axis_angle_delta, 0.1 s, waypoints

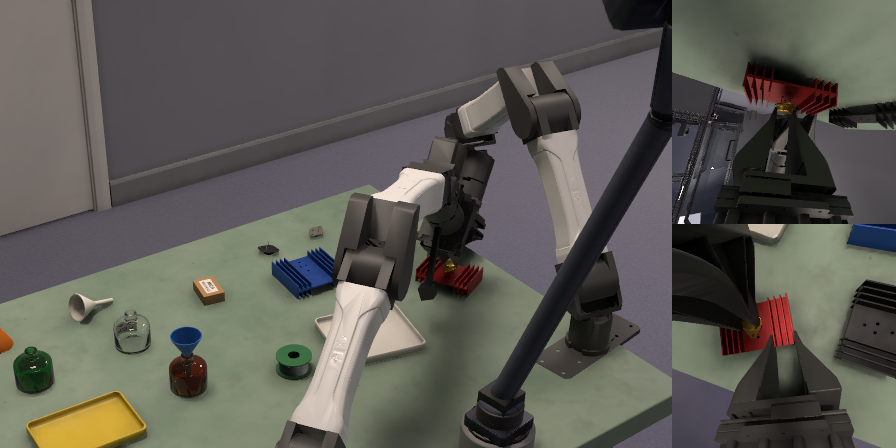R 368 -293 29, -19 62 -76, 96 28 -2, 25. L 324 -273 43, 22 -65 -73, 95 32 0, 18. Camera -668 960 1005, 62 -61 -50, -69 -72 2

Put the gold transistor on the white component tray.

right position: 0.0 -0.1 0.0; rotation: -0.68 -0.73 0.13 0.1; gripper: 1.5
left position: 0.0 0.0 0.9; rotation: -0.66 0.33 -0.67 0.4; gripper: 0.9
